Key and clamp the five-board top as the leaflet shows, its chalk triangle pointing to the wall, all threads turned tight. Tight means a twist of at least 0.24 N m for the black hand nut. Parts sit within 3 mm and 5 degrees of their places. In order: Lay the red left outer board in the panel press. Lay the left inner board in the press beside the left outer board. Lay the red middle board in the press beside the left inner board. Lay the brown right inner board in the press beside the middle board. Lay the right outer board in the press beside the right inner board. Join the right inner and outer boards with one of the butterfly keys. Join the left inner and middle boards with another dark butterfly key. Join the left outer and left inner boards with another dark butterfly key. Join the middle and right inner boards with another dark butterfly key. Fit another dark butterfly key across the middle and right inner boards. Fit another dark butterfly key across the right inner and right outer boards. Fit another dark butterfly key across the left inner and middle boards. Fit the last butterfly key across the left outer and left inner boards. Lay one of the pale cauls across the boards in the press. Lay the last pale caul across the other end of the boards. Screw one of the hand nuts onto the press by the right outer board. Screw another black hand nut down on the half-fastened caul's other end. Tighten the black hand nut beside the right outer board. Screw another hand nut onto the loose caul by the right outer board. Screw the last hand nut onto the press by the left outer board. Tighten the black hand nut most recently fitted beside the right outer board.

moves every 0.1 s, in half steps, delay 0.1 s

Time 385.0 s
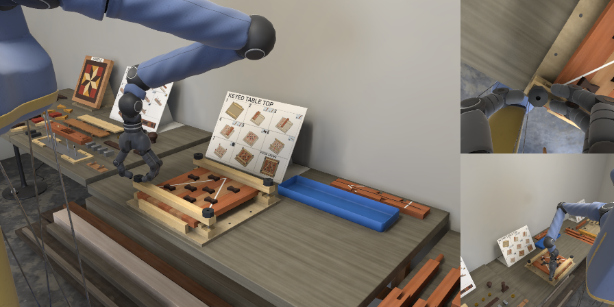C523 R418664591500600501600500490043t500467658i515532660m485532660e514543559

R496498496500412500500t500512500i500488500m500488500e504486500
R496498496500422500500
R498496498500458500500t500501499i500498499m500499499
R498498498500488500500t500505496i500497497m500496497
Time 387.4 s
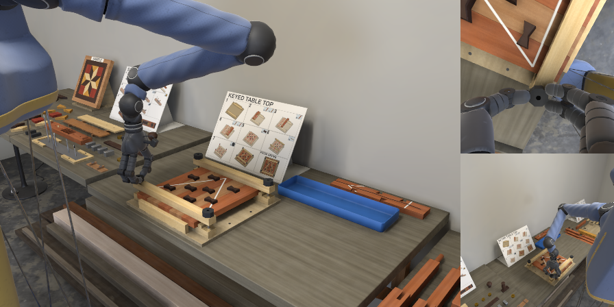C523 R419664590501600500445501416024t500477658i515522660m485524660e514548555

R496496496502588500500e504500486
R496498496502588498500
R496498496500590498500
R494496496500592500500
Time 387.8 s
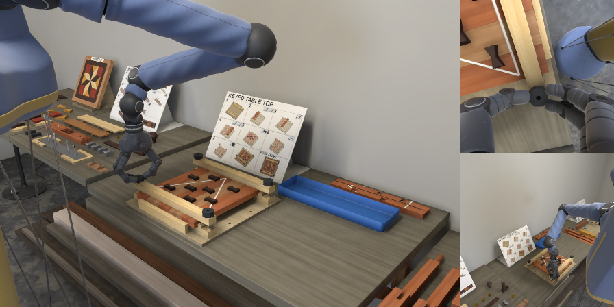C523 R419664590501600500404501470024t500477658i515522660m485524660e514549553

R494496496500590498500e504502492
R494498496500588498500
R494498498500588498500
R494496498500588498500
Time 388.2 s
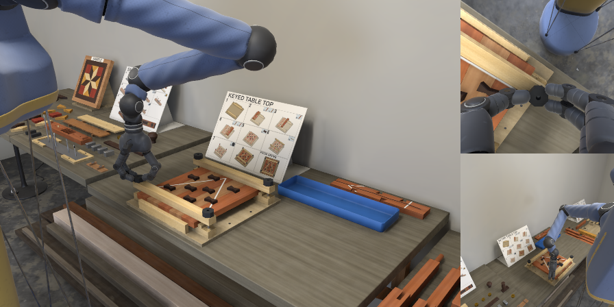C523 R418664590500600500408500539024t500477658i515522660m485524660e514550552

R494496498500590500500e500502492
R494498498500590500500
R494496498500590498500
R494496498498588498500e502502496
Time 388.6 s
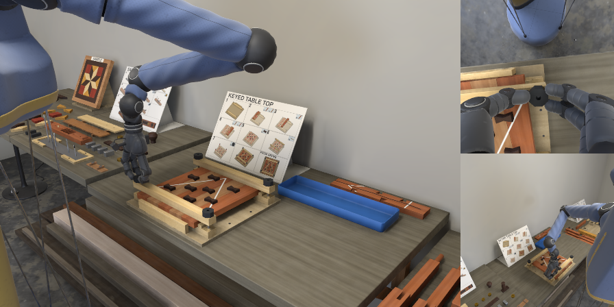C523 R418664590500600501462500593024t500477658i515522660m485524660e514552550

R494496500498588500500t500511495i500491496m500489495
R494498500500590500500t500503499i500498499m500497499
R494498500500578500500t500499500i500501500m500501500
R496498500498544500500t500498500i500503500m500503500e502498498
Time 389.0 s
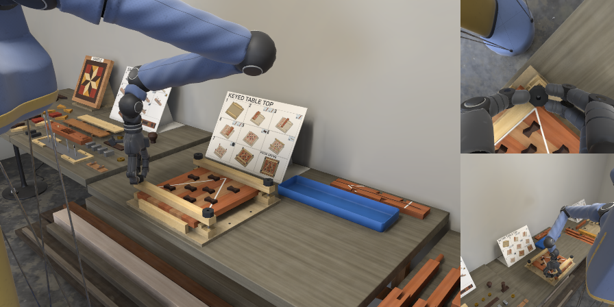C523 R418664590500600501521499598025t500476658i515523660m485524660e513553549

R496498500t500496500i500504500m500504500
Rt500494500i500506500m500505500
Rt500492500i500507500m500507500
Rt500495500m500504500
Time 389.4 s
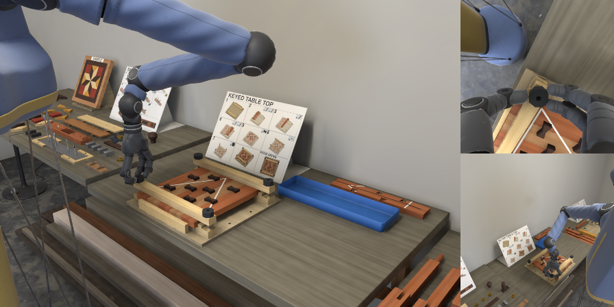C523 R417664590500600500532500595035t500471658i515527660m485529660e513553550

hold
hold
R498496498500462498500
R500496498502422498500
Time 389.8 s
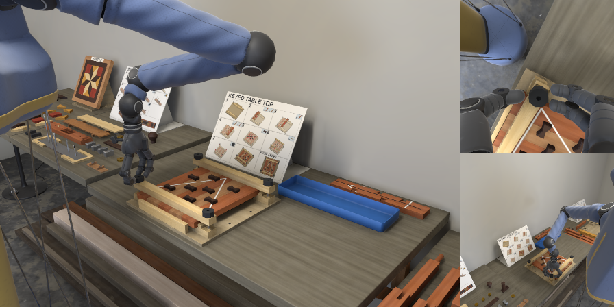C523 R417664590500600500527500596042t500467658i515532660m485532660e513553551

R500498498502412500500
R500498498500412500500e504488498
R500498498500412500500
R498498500500412500500
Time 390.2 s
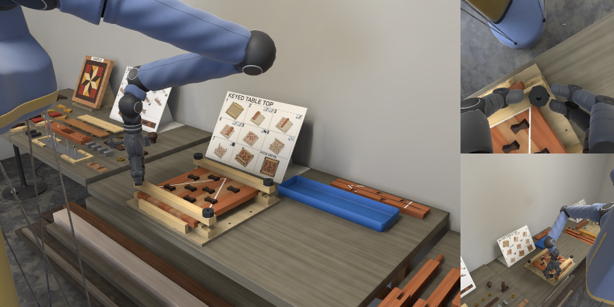C523 R418664590500600501460500592042t500467658i515532660m485532660e514551551

R498498498500412500500
R500496498500412498500e504488502
R500496498500412498500
R498498502500414500500
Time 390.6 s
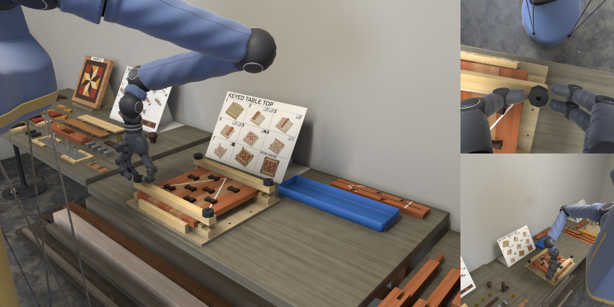C523 R418664589501600500411501545042t500467658i515532660m485532660e514550552

R498498500500412500500e504490500
R498498500500412500500
R498498502500412500500
R500496502500412498500
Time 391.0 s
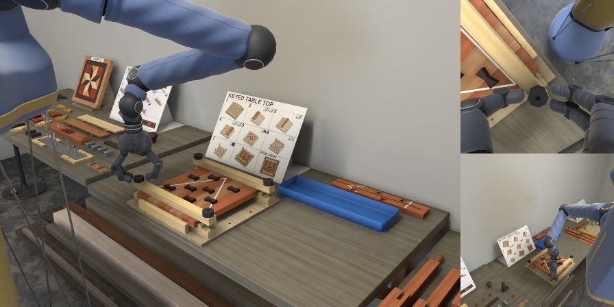C523 R418664590501600500402501479042t500467658i515532660m485532660e514549553

R498496500500410498500e504488502
R496498500500412500500
R498498500500412500500
R498498500500412500500
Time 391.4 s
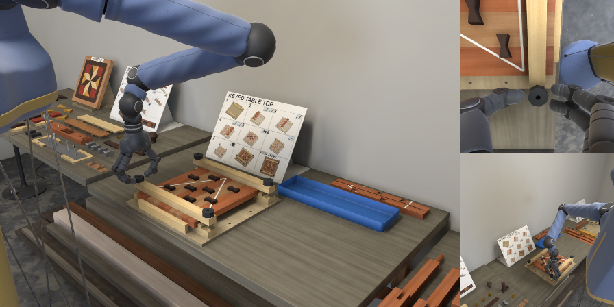C523 R418664590501600500438501421042t500467658i515532660m485532660e514547555

R496498500500412500500e504490500
R496498500500412500500
R496496500500410500500
R496496500500412500500
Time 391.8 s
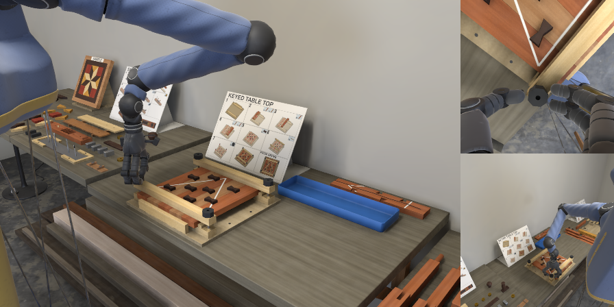C523 R418664591501600501503501400042t500467658i515532660m485532660e514546556

R496498500502412500500e502488500
R496498498502412500500
R496498498500412500500
R496496498500412500500t500506500i500496500m500496500
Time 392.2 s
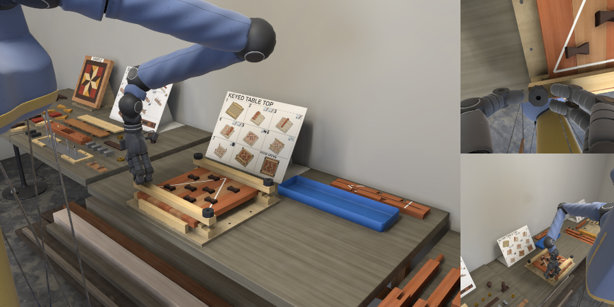C523 R418664591501600501572500431042t500467658i515532660m485532660e514544557

R496496498500412500500t500513500i500488500m500488500
R496498498500418498500m500488500e504492502
R498498498500450500500t500509500i500489500m500488500
R498498498t500499498i500500498m500499498
